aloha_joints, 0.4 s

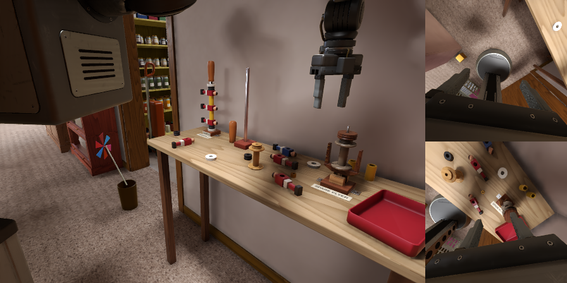R joints 122 14 115 104 52 22 132, 398 -589 976, 0 0 -100, 33 -94 0, 61. L joints 137 3 -106 133 -47 26 -137, 314 39 1067, 0 0 -100, 0 -100 0, 110. Torso joints 715. Camera -251 -378 1081, 93 15 -33, 16 -99 -1
[2.396, 0.058, -1.857, 2.317, -0.827, 0.452, -2.399, 1.00, 2.121, 0.239, 2.001, 1.815, 0.901, 0.386, 2.306, 0.55, 0.715]

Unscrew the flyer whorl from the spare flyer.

[2.395, 0.061, -1.858, 2.320, -0.827, 0.449, -2.400, 1.00, 2.076, 0.413, 2.085, 1.706, 0.800, 0.365, 2.760, 0.55, 0.716]
